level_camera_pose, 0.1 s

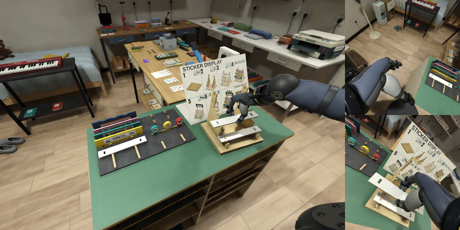R 252 413 457, 0 100 0, -33 0 94, 29, tips 16 24 125, 24 68 125, 7 68 125, -10 42 56, -22 41 51. L -423 212 110, 47 77 43, 88 -36 -31, 96, tips 15 12 123, 21 -106 124, 4 -106 125, -13 -107 122, -28 -104 102. Base. Head -20 41. Camera 573, 0 66 75, 100 0 0
R563603364500600500467500594029t500500500i500500500m500500500r500500500l500500500 L394553277547577543588464469096t500500500i500500500m500500500r500500500l500500500 B500500500 E500500

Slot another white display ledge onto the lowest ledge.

R572607369500600500467500595014t501515497i499493498m500492497 L394553278
